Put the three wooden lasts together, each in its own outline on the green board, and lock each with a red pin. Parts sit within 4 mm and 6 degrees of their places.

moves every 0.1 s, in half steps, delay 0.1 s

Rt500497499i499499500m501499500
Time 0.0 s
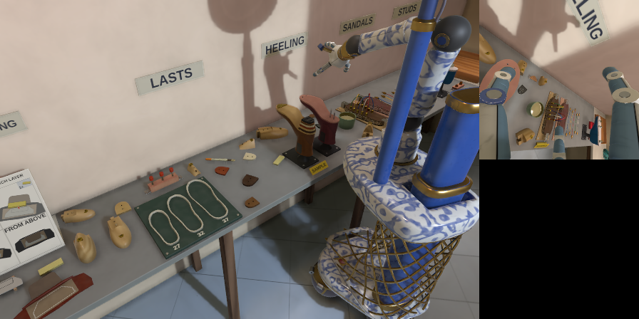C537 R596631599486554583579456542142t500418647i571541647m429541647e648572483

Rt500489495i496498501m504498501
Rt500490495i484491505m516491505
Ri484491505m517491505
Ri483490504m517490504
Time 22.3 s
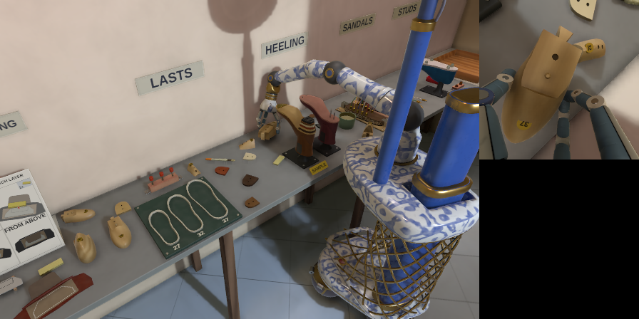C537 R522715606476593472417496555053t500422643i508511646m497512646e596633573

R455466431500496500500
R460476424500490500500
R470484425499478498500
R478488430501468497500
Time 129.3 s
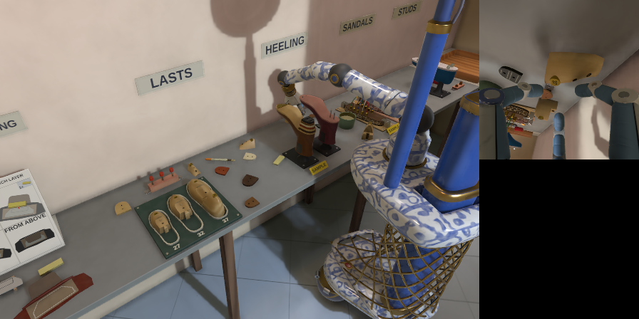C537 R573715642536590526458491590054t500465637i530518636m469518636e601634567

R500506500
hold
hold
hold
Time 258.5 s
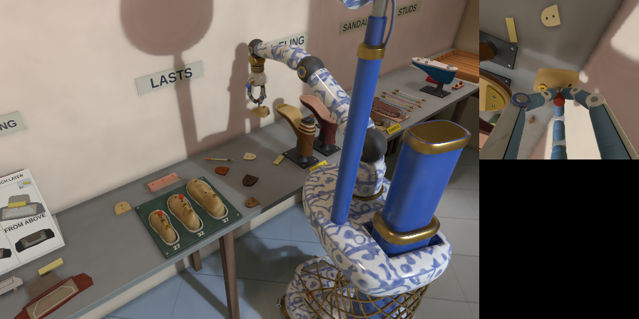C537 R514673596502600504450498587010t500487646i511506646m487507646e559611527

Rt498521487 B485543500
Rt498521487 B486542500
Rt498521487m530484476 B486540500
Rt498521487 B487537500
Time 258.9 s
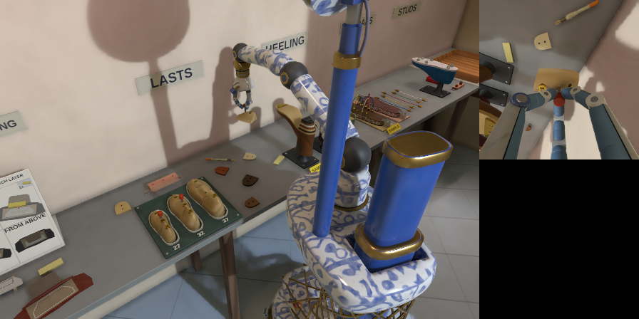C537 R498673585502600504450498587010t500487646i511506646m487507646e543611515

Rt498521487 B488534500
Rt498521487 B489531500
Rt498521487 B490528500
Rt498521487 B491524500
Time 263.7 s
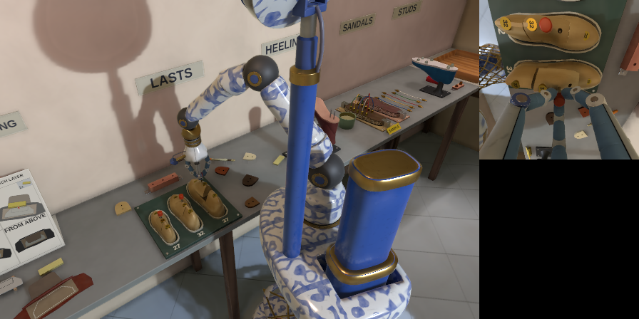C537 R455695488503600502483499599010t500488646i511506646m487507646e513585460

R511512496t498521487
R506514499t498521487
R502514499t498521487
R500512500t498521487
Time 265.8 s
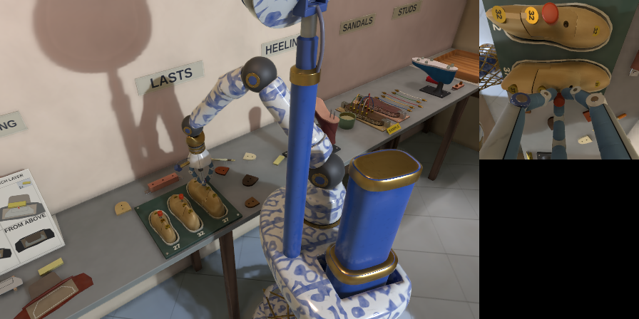C537 R458701487503600502484499599010t500487646i511506646m487507646e512586461

Rt500492497i506504499
Rt500491498i506505499m494504499
Rt500492502i509506501m492505501
R500500500t500496503i506503502m496502502
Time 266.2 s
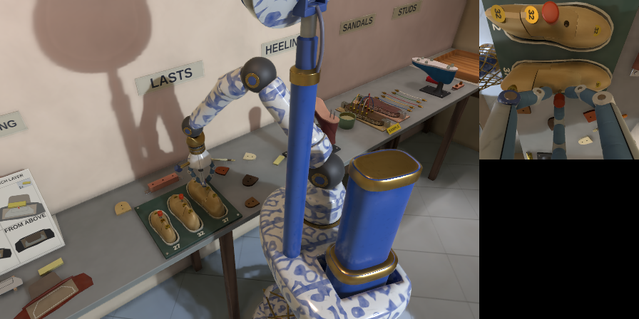C537 R458702487504600502484499599026t500478643i517510644m482511644e512586461

Rt500499503i503501502
Rt500501502
hold
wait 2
R500484500
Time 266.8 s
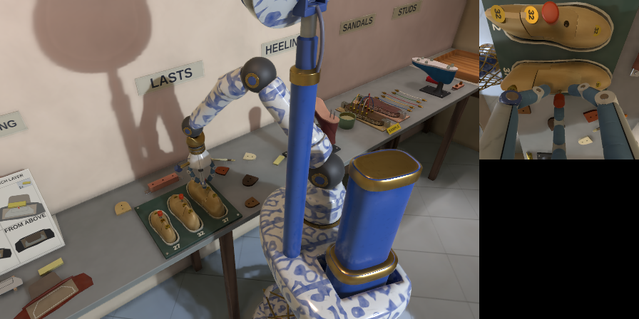C537 R458702487504600502484499599034t500475646i521512646m478513646e512586461

R500468500
R500464500
R500472500
R500484500
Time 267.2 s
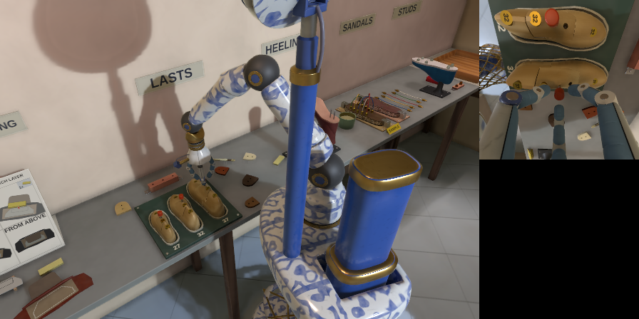C537 R458697487503600502484499599033t500475646i521512646m478513646e514584460

hold
hold
hold
Rt500510501i493496501m507496501
hold
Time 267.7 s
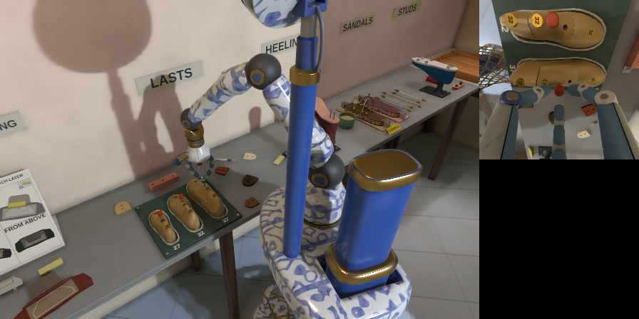C537 R458695487503600502484499599033t500476647i521512646m478512646e515584459

Rt500512500i493496501m507496501
Rt500513497i491495499m509495499
Ri490494497m510495498
Ri490494497m510494497
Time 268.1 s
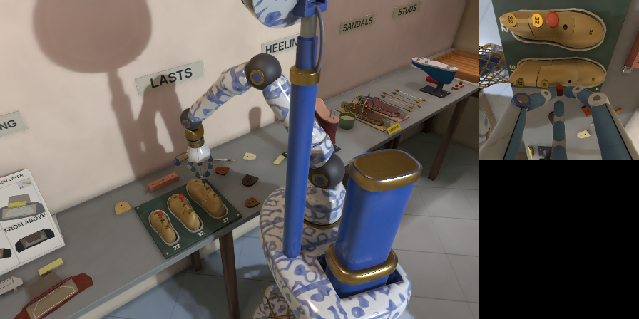C537 R458695487503600502484499599013t500489647i514508647m486508647e515584459

hold
hold
Ri496498498
Rm504498498
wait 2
R501502502
R501506502
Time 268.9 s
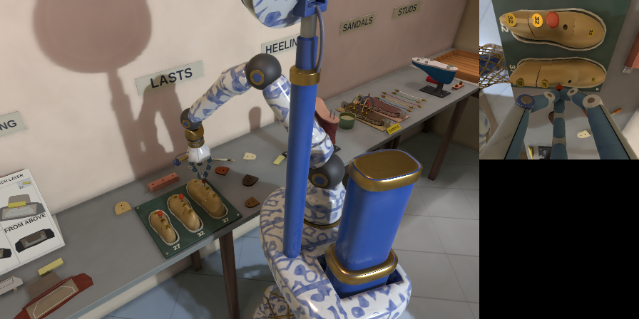C537 R458695487503600502484499599000t500494645i507504646m493504646e515584459

R500508500
R500508500
R500508500
R500512500i494496496m504497498
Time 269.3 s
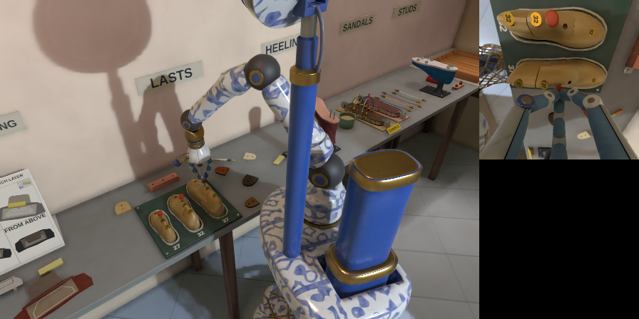C537 R458696487503600502484499599000t500493645i507504646m493504646e514584459

R500514500i491494494m507496496
R502514499i488493493m510494494
R502514499i494497497m513493493
R502514499m507496496
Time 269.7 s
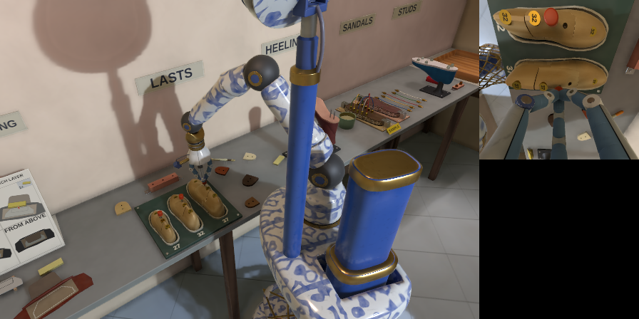C537 R458698487503600502484499599000t500493646i506503645m494503645e513585460

R502512499t500503499i492497496m504498498
R502512499i490496495m503499499
Ri487495494m504498498
Ri490496495m506497497
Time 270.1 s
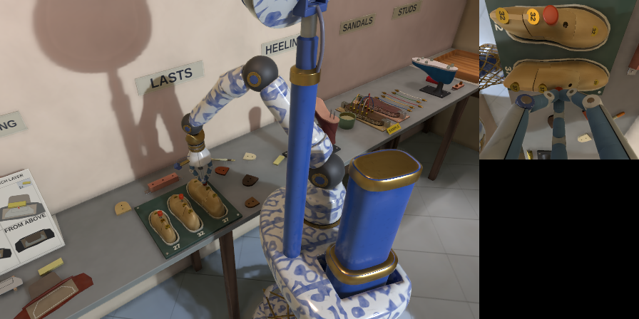C537 R458699487503600502484498599000t500492646i506503645m493503646e513585460

Ri488495493m509496495
R502508499i487494492m511495494
Ri486494491m514495492
R502510499m515495491
R502512499i486494491
R502514499497502499500i489495493m515495490
R502516499
Rm512496493
hold
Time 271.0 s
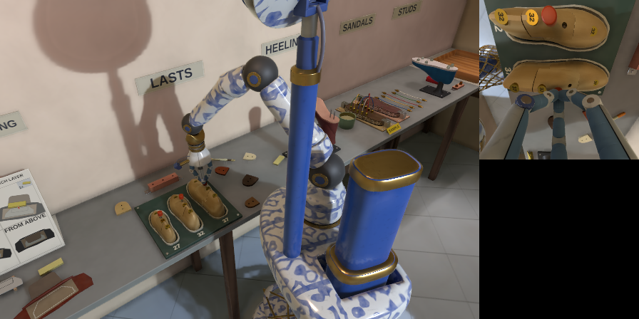C537 R457700487503600502485499599000t500492646i506503644m494503644e512586461

hold
R501518497i493497496
R501522497
R502524499m509497496
R503526498t500504498
Rt500507497
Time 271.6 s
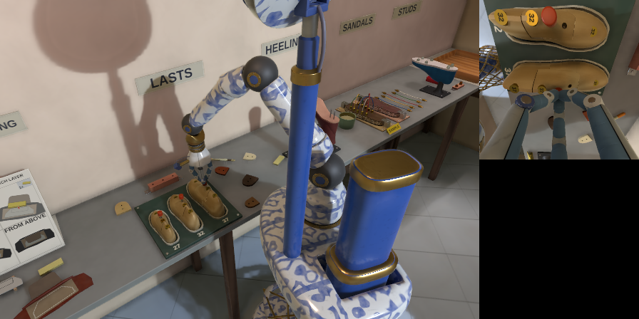C537 R457700487502600502485499599000t500492646i506503644m495503644e512586461

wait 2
R502512499
R502500499
R498486497t500502499
R493474492
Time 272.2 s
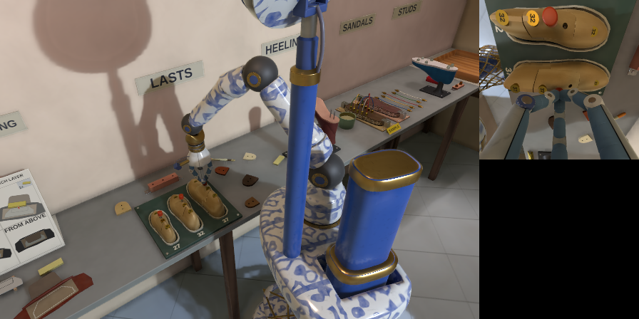C537 R457700487503600501485499599000t500494646i507504645m495504645e513586460

R477474476
R476486479
hold
R500500500
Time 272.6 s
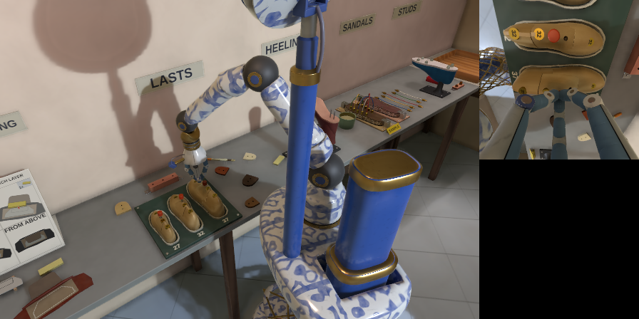C537 R454695483504600501485499599000t500492646i507504645m494504645e513585458

R500500500
R492496493
R484492484501500502500
R467492466
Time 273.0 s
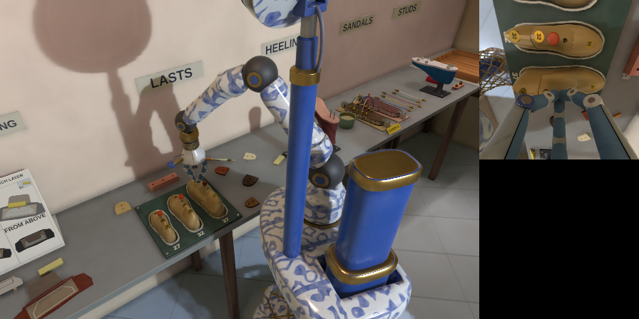C537 R453695483503600501485500599000t500492646i507504645m494504645e512585458

R447496448501500502500
R443502445
R450504450
R466510464
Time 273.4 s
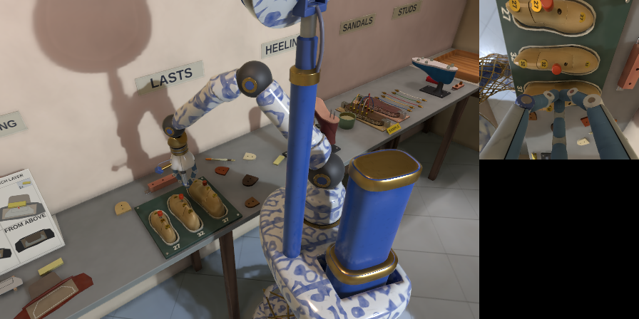C537 R443694473503600502485499599000t500492646i507504645m494504645e507587454

R479516480
R491518492
R498516497
R502512499
